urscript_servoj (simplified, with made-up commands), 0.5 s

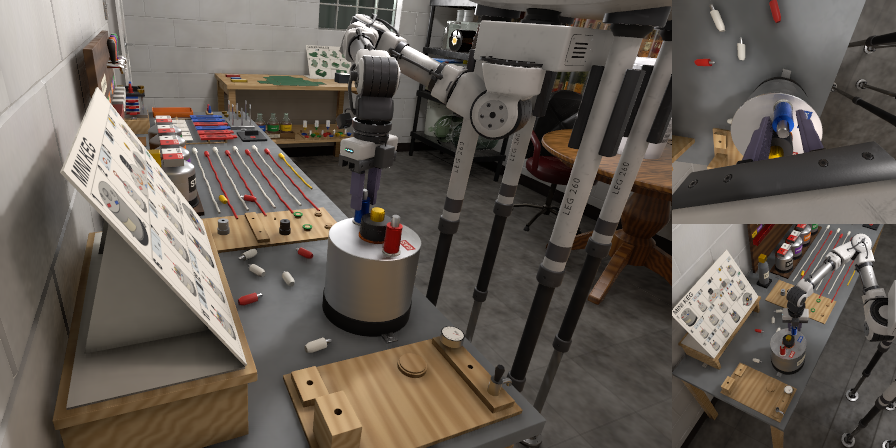R joints 73 108 -85 133 107 -81 138, 586 -27 207, 0 0 -100, -98 -18 0, 34. Torso joints 658. Base. Camera 1103 533 518, -57 -70 -43, -80 60 7
servoj([1.2784, 1.8921, -1.4817, 2.3128, 1.8697, -1.4179, 2.4138])
rq_move(176)
set_torso([0.658])
set_base([0.000, 0.000, 0.0000])

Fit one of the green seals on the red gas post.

servoj([1.2875, 1.9010, -1.4480, 2.3069, 1.8973, -1.4356, 2.4088])
rq_move(172)
set_base([0.000, 0.000, 0.0005])
